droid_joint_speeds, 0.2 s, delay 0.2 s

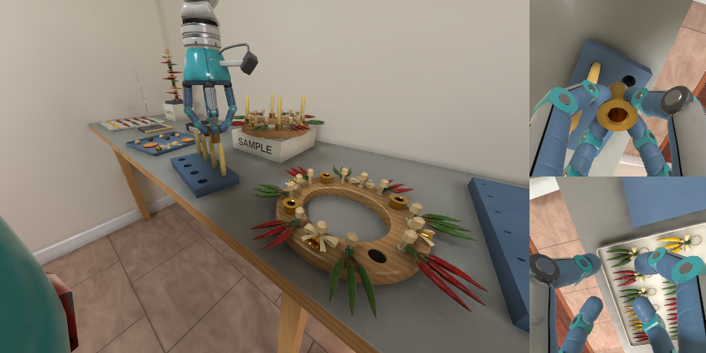R joints 85 87 -63 124 110 -94 119, 357 -321 245, -1 0 -100, 47 -88 -1, 40, tips 0 -27 123, 26 0 123, 0 27 123, -27 0 123. L joints 110 90 -115 125 -78 69 -73, 366 362 151, 0 1 -100, -52 -85 -1, 18, tips 0 16 123, 16 0 123, 0 -16 123, -15 0 123. Torso joints 414. Base. Head 38 29. Camera 148 57 233, 69 55 -48, 62 -78 0

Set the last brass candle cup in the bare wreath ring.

[0.00, 0.00, 0.00, 0.00, 0.00, 0.00, 0.01, 0.68, 0.000, 0.000, 0.000, 0.000, 0.000, 0.000, 0.000, 0.000, 0.000, 0.000, 0.000, 0.000, 0.00, -0.89, 0.12, 0.00, -0.08, -0.23, 1.30, 0.97, 0.000, 0.000, 0.000, 0.000, 0.000, 0.000, 0.000, 0.000, 0.000, 0.000, 0.000, 0.000, 0.001, 0.000, 0.000, 0.00, 0.00, 0.00]
